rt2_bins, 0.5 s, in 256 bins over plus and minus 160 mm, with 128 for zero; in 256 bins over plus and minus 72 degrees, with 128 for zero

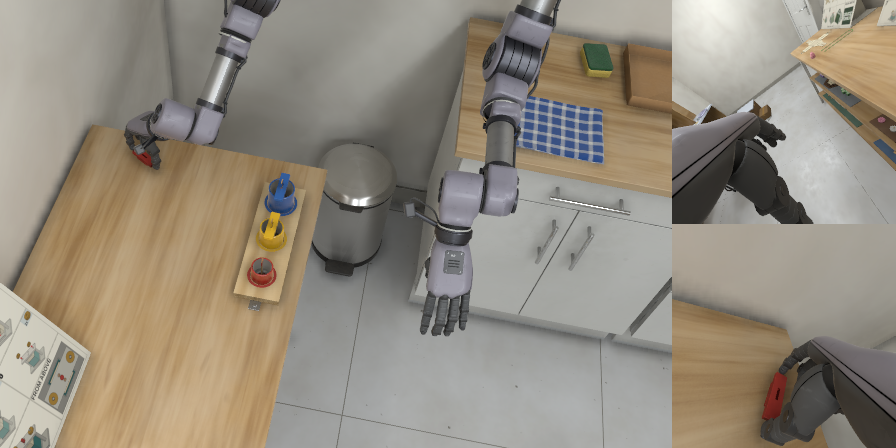R 200 -596 17, 0 0 -100, -68 -73 0, 43, tips 15 7 125, 24 86 126, 5 43 74, -11 40 65, -27 38 59. L 621 29 202, 0 0 -100, -100 0 0, 96, tips 15 12 123, 26 -105 124, 5 -106 125, -16 -106 122, -40 -102 103. Base. Camera 1366 -219 1452, -58 4 -81, -6 99 10

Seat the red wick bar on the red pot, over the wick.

0 128 128 126 128 128 128 136 128 132 128 127 124 128 128 127 128 128 128 128 128 128 128 128 128 128 128 128 128 0 128 128 128 128 128 128 128 128 128 128 128 128 128 128 128 128 128 128
